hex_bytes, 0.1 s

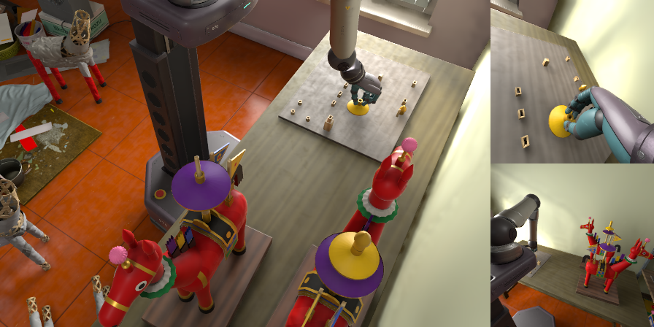R 370 925 906, -1 100 -1, 98 1 20, 9, tips 15 33 125, 24 59 125, 6 56 125, -10 41 61, -22 40 56. Base. Camera 1672, 0 81 58, 100 0 0

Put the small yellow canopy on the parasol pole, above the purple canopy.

78177270A800801889FFF800800800800800800800800800800800800800800800800800800
